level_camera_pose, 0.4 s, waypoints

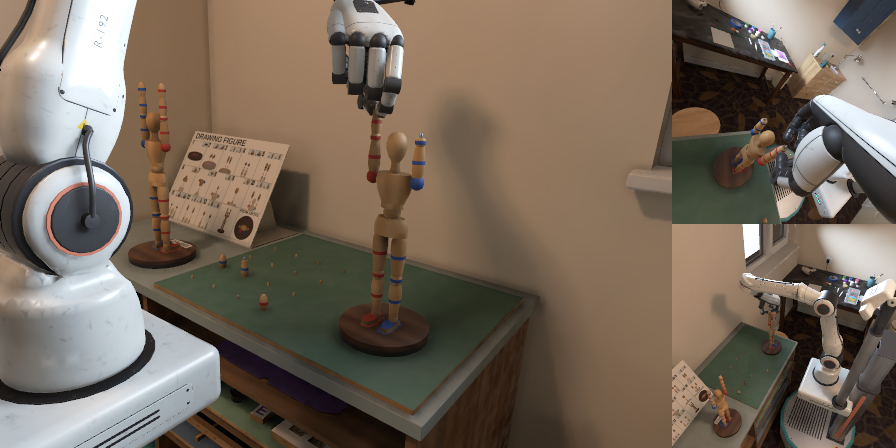R 65 53 777, 2 100 -1, 20 -2 -98, 12, tips 24 43 154, 25 90 156, 9 62 103, -14 57 89, -31 56 80. Base. Camera 435, 1 29 96, 100 -4 0
R516513444502600499520498402012t500500500i500500500m500500500r500500500l500500500 B500500500

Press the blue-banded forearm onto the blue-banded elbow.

R506512447501600499536499407011t500499500m500500502r500500504l500500504
